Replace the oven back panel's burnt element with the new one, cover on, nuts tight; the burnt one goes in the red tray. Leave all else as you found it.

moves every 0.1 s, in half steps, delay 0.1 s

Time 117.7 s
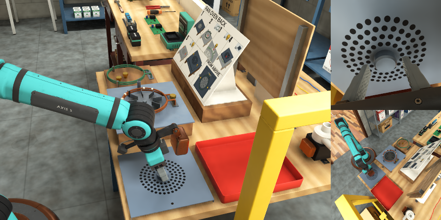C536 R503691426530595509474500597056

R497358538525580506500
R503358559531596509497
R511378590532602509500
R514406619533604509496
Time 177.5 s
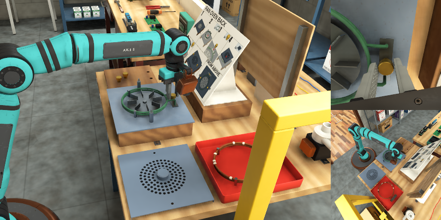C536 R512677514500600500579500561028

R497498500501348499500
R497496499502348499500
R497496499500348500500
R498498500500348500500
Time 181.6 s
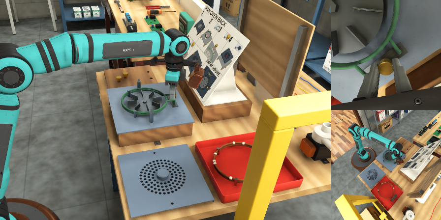C536 R512677514500600500529500596023

R497496499500652500500
R497496500500652500500
R497496500500652500500
R497496501500652500500
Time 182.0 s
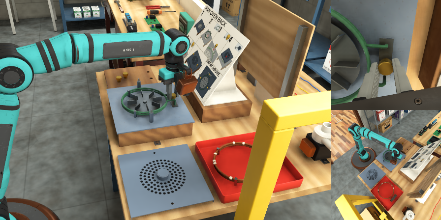C536 R512677514500600500590500543023

R498496500500652500500
R498496500500646500514
R498496500500606500505
R497496499500554500500
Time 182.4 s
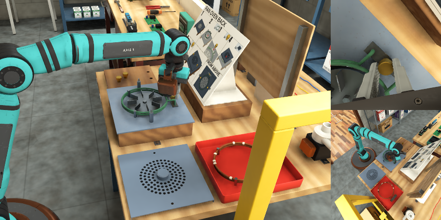C536 R512677513500600500593500462034

R496498500500478500500
R497498500500416500500
R497498499500372500500
R497498499500354500500
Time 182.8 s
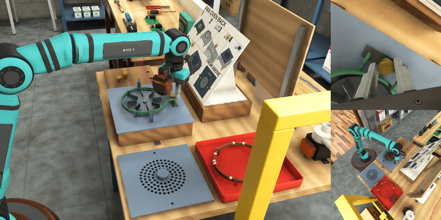C536 R512677513500600500589500455028

R498496501500348500500
R496496500500348500500
R498496500500348500500
R496498501501348498500
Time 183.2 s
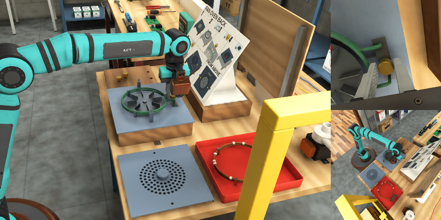C536 R512677513500600500594500533028

R497498501501348498500
R497498500501348499500
R497496499500348500500
R497496499500348500500
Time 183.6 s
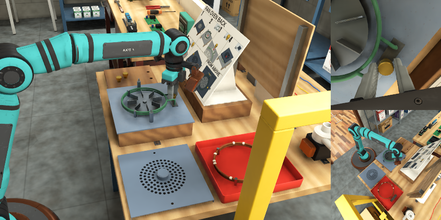C536 R512677514500600500539500592028

R498496498500348500500
R498498500500348500500
R498498500502348500500
R497498501502346501500
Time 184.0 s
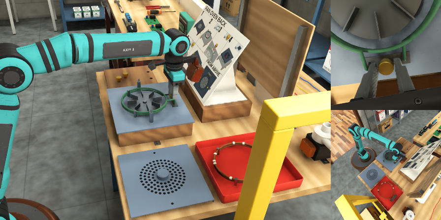C536 R512677513500600500458500591028

R497496500500348500500
R497496500500348500500
R497496499500348500500
R498498499500348500500
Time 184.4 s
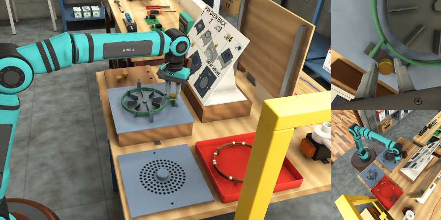C536 R512677514500600500404500529028

R498498500500348500500
R498498500500348500500
R497496501500348500500
R497496501500354500500
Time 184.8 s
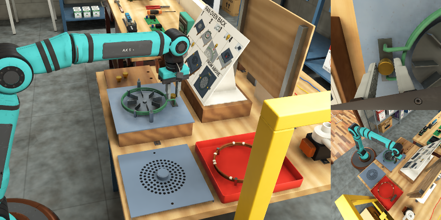C536 R512677514500600500414500449028

R497496500500394500500
R497498500500438500500
R497498499
R497498499500494500472
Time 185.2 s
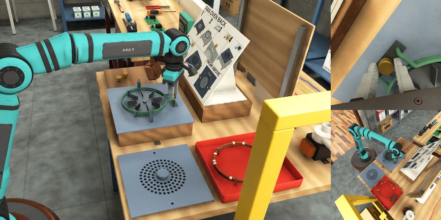C536 R512677514500600500463500407028

hold
hold
hold
hold
hold
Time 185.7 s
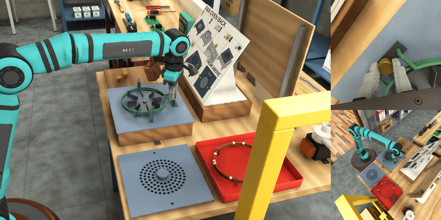C536 R512677514500600500466500406023

R498496501500546500500
R498496501500592500500
R497496499500632500500
R497496499500646500500
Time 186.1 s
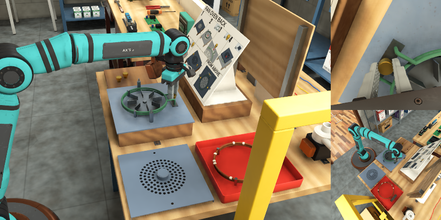C536 R512677514500600500441500419023

R497496500500652500500
R497496500500652500500
R498496499500652500500
R498496500500652500500
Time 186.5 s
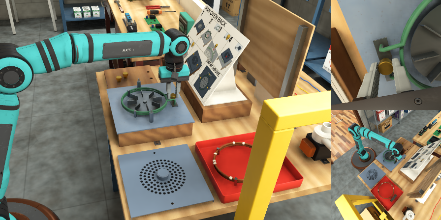C536 R512677514500600500401500488023

R496496500500652500500
R498496498500652500500
R497496499500652500500
R497496500500652500500
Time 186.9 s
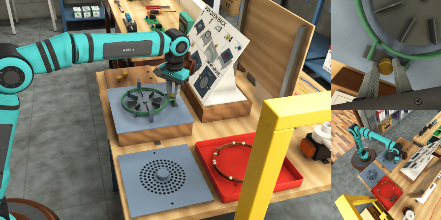C536 R512677514500600500424500565023

R497496500500652500500
R496496500500654500500
R496496501500654500500
R496496499500652500500
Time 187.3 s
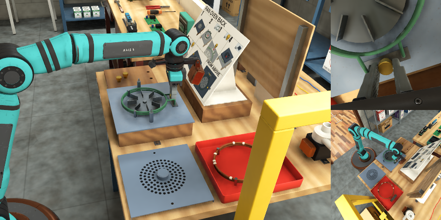C536 R512677513500600500498500600023

R496496500500652500500
R496496499500652500500
R497496499500652500500
R497496500500652500500
